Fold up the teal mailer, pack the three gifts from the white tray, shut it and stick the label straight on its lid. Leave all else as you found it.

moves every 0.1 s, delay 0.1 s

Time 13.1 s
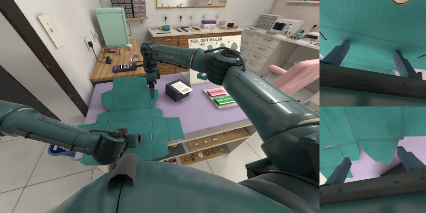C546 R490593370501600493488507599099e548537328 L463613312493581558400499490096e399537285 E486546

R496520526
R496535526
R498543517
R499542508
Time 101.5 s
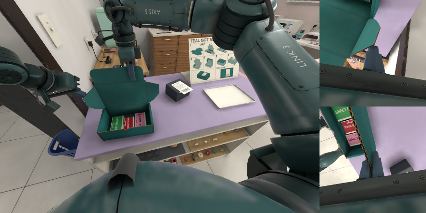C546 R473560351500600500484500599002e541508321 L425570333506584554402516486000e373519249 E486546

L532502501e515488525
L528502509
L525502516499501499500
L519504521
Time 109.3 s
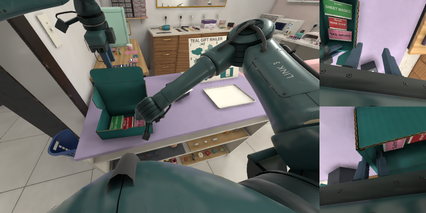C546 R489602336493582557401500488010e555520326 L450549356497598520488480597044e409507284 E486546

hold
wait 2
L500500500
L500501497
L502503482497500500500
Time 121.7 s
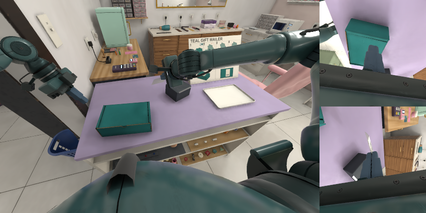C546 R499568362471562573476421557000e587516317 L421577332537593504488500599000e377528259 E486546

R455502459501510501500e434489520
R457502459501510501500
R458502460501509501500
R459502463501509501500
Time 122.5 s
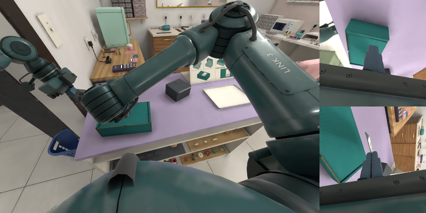C546 R466569331490559580492419559000e537513321 L421577332537593504488500599000e377528259 E486546

hold
hold
hold
hold
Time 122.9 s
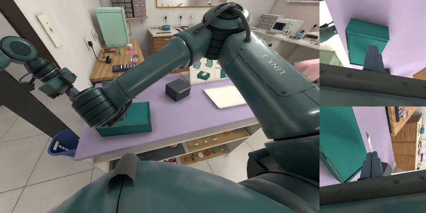C546 R466569331490559580493419559000e533514321 L421577332537593504488500599000e377528259 E486546

R500513500
R500526499
R500530496
R501528493 L504501501
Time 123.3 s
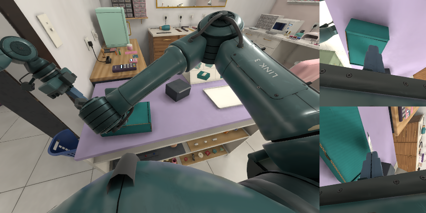C546 R466576331490559580493419559000e532517321 L421577332537593504488500599000e377528259 E486546

R501526491 L522505504500500498500
R501524490 L543509507501500497500e510499516
R501520492 L554512509501500496500
R501517493 L557511509500500496500
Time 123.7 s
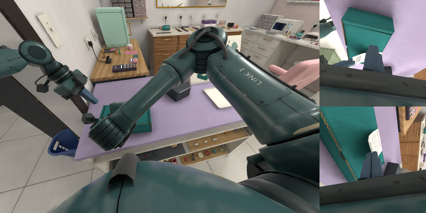C546 R466588326490559580493419558000e527525321 L436581335540591505488500599000e380528266 E486546

R501513496 L555512509500500495500
R500509498 L551512508501500495500e520505524
R500504499 L540512506
L527513505501500498500
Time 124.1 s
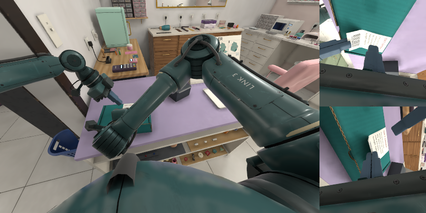C546 R466592325490559580493419558000e525527321 L458586339545589505488500599000e389531276 E486546

L514519503
L505523501500500499500
L501520500
L499513500
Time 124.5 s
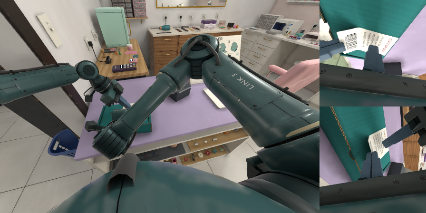C546 R466592325490559580493419558000e525527321 L462595340547588505488500599000e391536278 E486546

hold
hold
R500499501500500501514
R500496502
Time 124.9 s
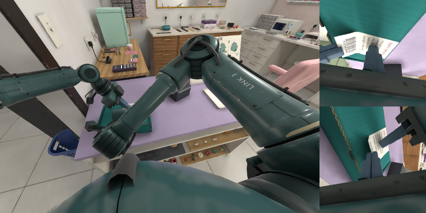C546 R466592326490558581493419558001e525527321 L462595340547588506488500599000e391536278 E486546

R500492497
R502488490499500500500e498488497
R505485484499498499500e496480494 L499504501
R511484486497496498500e506474496
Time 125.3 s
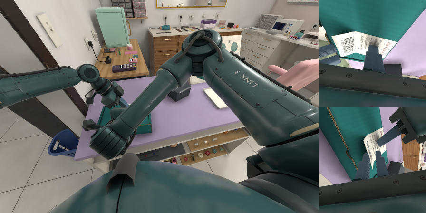C546 R467588323490559580493419558014e525525321 L462595340547588505488500599000e391536278 E486546

R524485496492490494500e535473505
R538485506487484490540e567474510 L499502500
R549484511483479487540 L499494499
R553483512482477486540 L500485496e498489497
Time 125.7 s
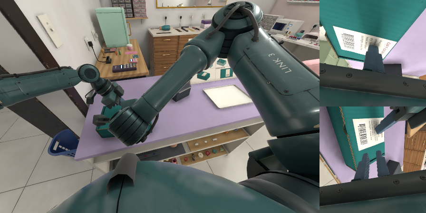C546 R482580322483574565469433568025e550511322 L462595339547588505488500599000e390536278 E486546

R555482512482477486534 L502484481e491485490
R555482511482477486500 L503494468
R555482511482477487500 L502506476
R551482510483479488500 L501513491
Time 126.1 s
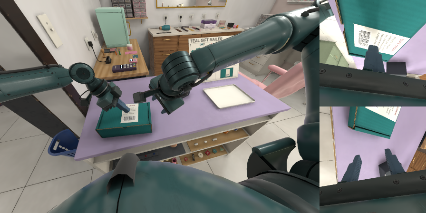C546 R503573326480590540439457566057e582509317 L463591331547588506488500599000e387532274 E486546

R532490506489486492500 L501514499
R511497502 L500510500
R501500501499500498500 L499505501
hold
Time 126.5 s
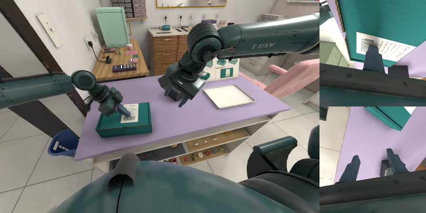C546 R514570328482595524425471559059e598512309 L463596330547588506488500599000e386534274 E486546

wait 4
R500501501
hold
R500501501
hold
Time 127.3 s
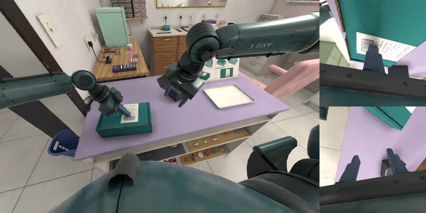C546 R514570329483596524425472560059e597512309 L463596330547588505488500599000e386534274 E486546

hold
L500495497
L500489493
L501491490
L501499488
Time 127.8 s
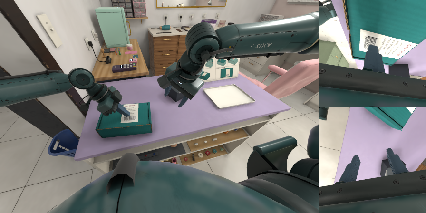C546 R514570329483596524425472560059e597512309 L463593327547588506488500599000e385533272 E486546

L501506492
L500509497
L500509500
L500507501
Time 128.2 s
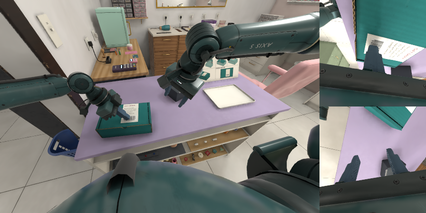C546 R514570329483596524425472560059e597512309 L463596325547588505488500599000e384534271 E486546

L500505500
hold
hold
L497487499e499491498
L492470499499499501500e496481493
